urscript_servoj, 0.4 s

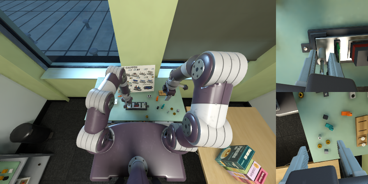R joints 5 1 35 111 1 33 -95, 362 -213 306, 0 1 -100, 100 -1 0, 58. L joints -14 55 27 92 -2 6 1, 407 101 60, 0 0 -100, -27 -96 0, 25. Torso joints 829. Base. Head 0 58. Camera 12 0 911, 53 0 -85, 0 -100 0
servoj([0.0836, 0.0223, 0.6070, 1.9400, 0.0126, 0.5688, -1.6530]) # right
rq_move(98) # right
servoj([-0.2515, 0.9657, 0.4706, 1.5987, -0.0422, 0.1043, 0.0246]) # left
rq_move(188) # left
set_torso([0.829])
set_base([0.000, 0.000, 0.0000])
set_head([0.0013, 1.0068])

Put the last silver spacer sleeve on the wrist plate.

servoj([0.1897, 0.1849, 0.7363, 1.8889, 0.0016, 0.3323, -1.5726]) # right
rq_move(158) # right
servoj([-0.2194, 0.7070, 0.4610, 1.7976, -0.0199, 0.1690, -0.1344]) # left
set_base([0.000, 0.000, 0.0005])
